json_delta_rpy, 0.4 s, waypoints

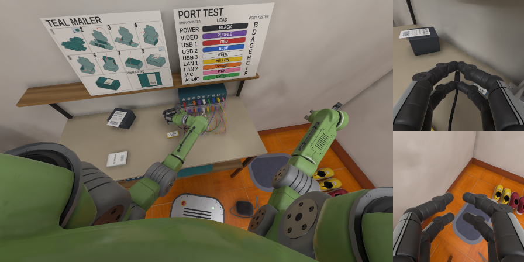R 611 -584 162, 57 -48 -67, -64 -77 0, 13, tips 18 -14 147, 18 14 146, -18 15 147, -18 -15 147. L 575 251 115, 42 84 -34, 90 -45 1, 0, tips 18 4 147, 18 -7 148, -18 -10 148, -18 6 147. Base. Camera 101 7 740, 52 7 -85, 13 -99 0

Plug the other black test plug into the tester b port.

{"right": {"position": {"x": 0.4, "y": 0.2, "z": -0.1}, "thumb": {"thumb_x": 0.0, "thumb_y": -0.1, "thumb_z": 0.0}, "index": {"index_x": 0.0, "index_y": 0.3, "index_z": 0.1}, "middle": {"middle_x": 0.0, "middle_y": 0.7, "middle_z": 0.3}, "ring": {"ring_x": 0.0, "ring_y": -0.3, "ring_z": -0.3}}, "left": {"position": {"x": 16.5, "y": -88.3, "z": 46.4}, "rotation": {"roll": 0.4, "pitch": 0.1, "yaw": -27.7}, "thumb": {"thumb_x": 0.0, "thumb_y": -13.1, "thumb_z": -6.6}, "index": {"index_x": 0.0, "index_y": 19.6, "index_z": -9.7}, "middle": {"middle_x": 0.0, "middle_y": 18.7, "middle_z": -8.5}, "ring": {"ring_x": 0.0, "ring_y": -16.1, "ring_z": -8.0}}}
